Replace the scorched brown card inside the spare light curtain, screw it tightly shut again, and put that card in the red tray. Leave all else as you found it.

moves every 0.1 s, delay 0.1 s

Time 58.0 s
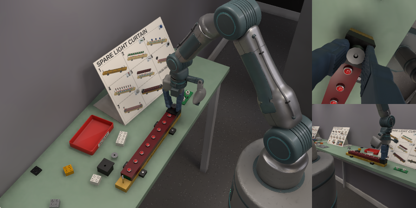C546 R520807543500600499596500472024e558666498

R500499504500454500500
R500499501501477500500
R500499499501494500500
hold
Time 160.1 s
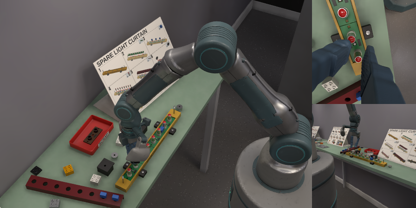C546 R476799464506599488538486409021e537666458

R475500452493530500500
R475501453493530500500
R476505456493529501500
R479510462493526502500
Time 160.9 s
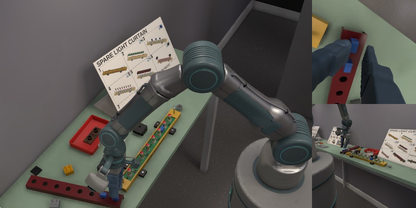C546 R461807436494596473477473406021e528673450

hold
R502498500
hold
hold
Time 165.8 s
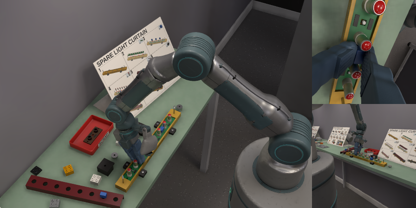C546 R483814479527595485583469454013e526679470

hold
hold
hold
hold
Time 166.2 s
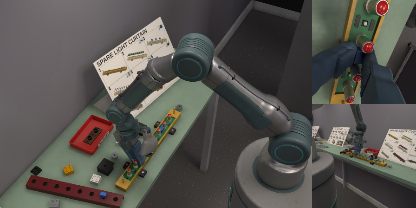C546 R483815479527595485583469454013e525680470

R501499500500500500510
R501499500500500500508
hold
hold
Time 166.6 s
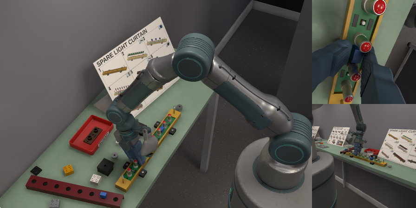C546 R484815479527595485583469454021e525680470

R500495500
R502485500
R499475495500504501500
R493469488501510501500
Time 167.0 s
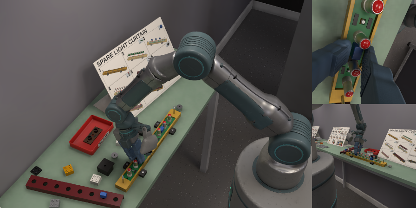C546 R483810478526595485582470452021e528677469

R483473477501520500500
R473484466500530500500
R467495460500537501500
R465498457500540501500
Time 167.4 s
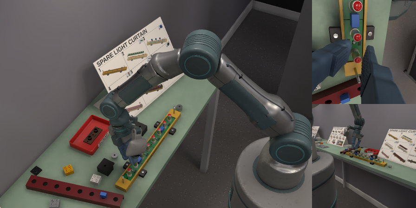C546 R475802468520596478563471428021e529674465

R465498457500540501500
R465497457500540501500
R465498458500540502500
R466499460501540502500
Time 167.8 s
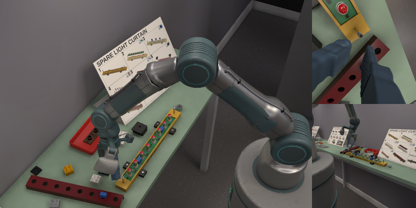C546 R458802448503596472507472404021e527675456

R473505468500532501500
R483513481500518501500
R493515493500507501500
R499508498
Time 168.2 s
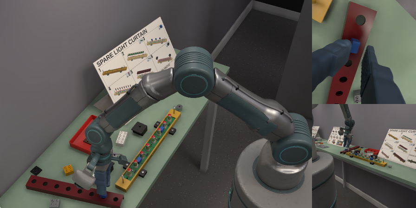C546 R450807439495596474478473406021e523678451

hold
hold
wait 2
R501499501
hold
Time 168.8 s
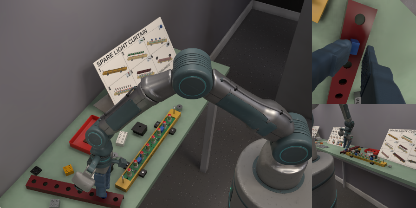C546 R450807438494596473478473406021e523678451

hold
R502506502
R502513502500498501500
R502515502
R502511502
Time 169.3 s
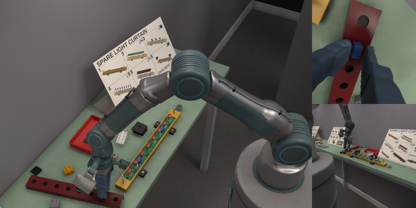C546 R450812439494596473480473406021e521681451

R502506501
hold
hold
R501498500500500500479
hold
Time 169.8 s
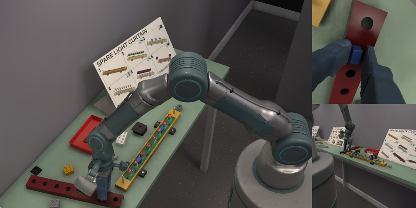C546 R450814439494596473480473406021e521682452

hold
hold
hold
hold
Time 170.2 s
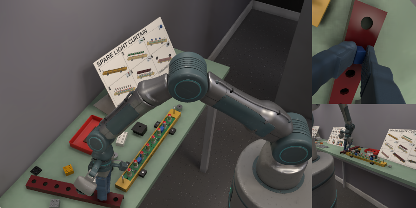C546 R450814439494596473480473406013e521682452

R501497501
R501492501
R502487501
R502485500
R502487500
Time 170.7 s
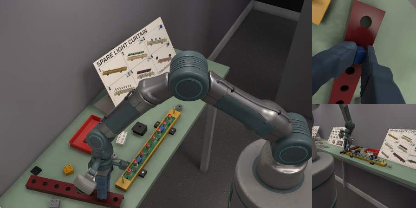C546 R450811439494596473480473406013e522681452

R501492500
hold
hold
R505488505499498500500
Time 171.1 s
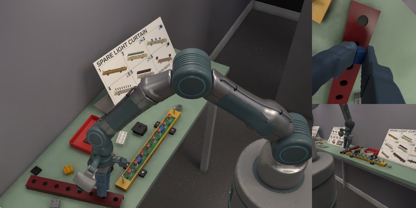C546 R450808439494596473480473406013e523679451

R509480511499494500500
R516482520500488500500
R522492527500483500500
R525497531499481499500
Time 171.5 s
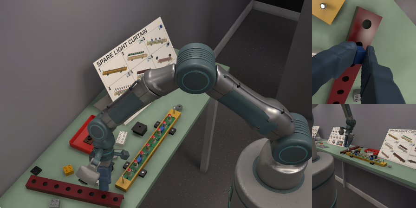C546 R453803443496596473488472405013e526675454

R526497532499480499500
R526498532500480499500
R526498532500480499500
R526498532500480499500
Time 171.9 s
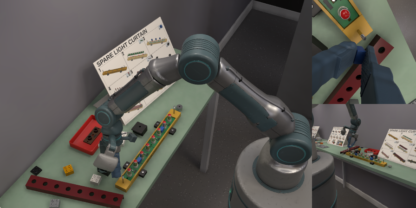C546 R464802458505596472519471406013e529673463

R525498533500480500500
R525498533500480500500
R525498532500480499500
R526498532500480499500
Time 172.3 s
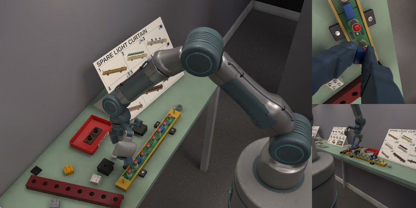C546 R473802470512596473542471414013e531673467

R526498532501480499500
R526498532501480499500
R525498532500480499500
R525498533500480499500
